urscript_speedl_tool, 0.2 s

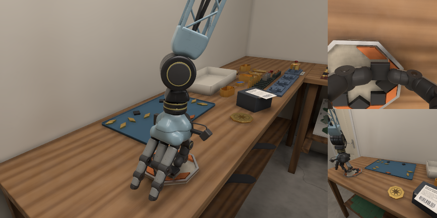R 15 414 512, -5 100 -7, -62 -8 -78, 22, tips 0 -27 158, 30 114 166, 0 18 160, -30 114 166. Camera 445, -1 41 91, 100 2 0

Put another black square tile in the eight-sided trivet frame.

speedl(in_tool([-0.010, -0.010, 0.016, 0.00, 0.01, -0.09]), a=5)
rq_move(244)
set_thumb([0.000, 0.000, 0.000])
set_index([0.000, 0.000, 0.000])
set_middle([0.000, 0.000, 0.000])
set_ring([0.000, 0.000, 0.000])
